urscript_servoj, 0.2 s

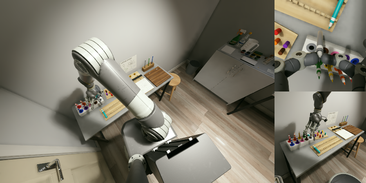R joints -34 41 -3 103 0 39 -110, 526 314 927, 1 8 -100, -56 83 7, 3, tips 0 -15 158, 30 95 176, 0 11 161, -30 95 176. Torso joints 847. Base. Camera 3 130 1702, 48 -21 -85, -40 -92 0
servoj([-0.5940, 0.7187, -0.0455, 1.7969, 0.0044, 0.6753, -1.9244])
rq_move(250)
set_thumb([0.000, -0.015, 0.158])
set_index([0.030, 0.095, 0.176])
set_middle([0.000, 0.011, 0.161])
set_ring([-0.030, 0.095, 0.176])
set_torso([0.847])
set_base([0.000, 0.000, 0.0000])

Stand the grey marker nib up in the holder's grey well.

servoj([-0.5560, 0.7313, -0.0139, 1.7773, -0.0098, 0.5864, -1.9900])
rq_move(254)
set_thumb([0.000, -0.009, 0.155])
set_middle([0.000, 0.001, 0.155])
set_base([0.000, 0.000, -0.0002])
